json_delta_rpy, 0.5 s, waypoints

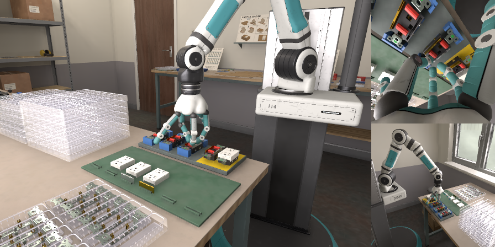R 396 -257 812, 1 3 -100, 34 94 3, 16, tips 0 -12 147, 112 -37 129, 10 15 147, -11 15 147, -112 -37 129. Base. Camera 1071 61 1103, -85 -43 -30, -45 89 0

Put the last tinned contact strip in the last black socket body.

{"arm": {"position": {"x": 125.1, "y": -42.1, "z": -0.2}, "rotation": {"roll": -1.0, "pitch": 1.3, "yaw": -44.3}, "thumb": {"thumb_x": 0.0, "thumb_y": -0.5, "thumb_z": 0.1}, "index": {"index_x": -0.6, "index_y": 0.2, "index_z": 0.5}, "middle": {"middle_x": 0.0, "middle_y": 0.2, "middle_z": 0.0}, "ring": {"ring_x": 0.4, "ring_y": -0.7, "ring_z": 0.3}, "little": {"little_x": 0.1, "little_y": 0.0, "little_z": 0.1}}, "base": {"forward": 0.1, "left": 0.0, "turn_left": 0.0}}
